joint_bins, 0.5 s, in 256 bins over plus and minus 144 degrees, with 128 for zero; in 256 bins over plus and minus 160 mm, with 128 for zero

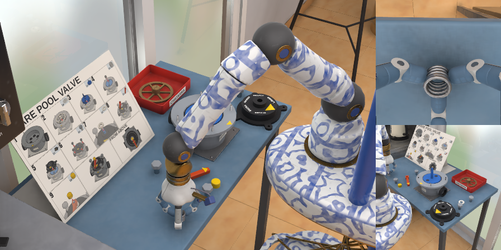R joints -54 39 0 101 -1 40 -4, 337 387 15, 1 0 -100, 51 86 0, 23, tips 0 -22 132, 17 11 132, -14 8 132. Torso joints 489. Base. Camera -188 1262 1195, 38 -66 -64, -87 -49 0

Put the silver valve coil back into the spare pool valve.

134 118 128 134 128 132 122 14 128 129 127 127 127 127 129 127 127 128 128 128 128
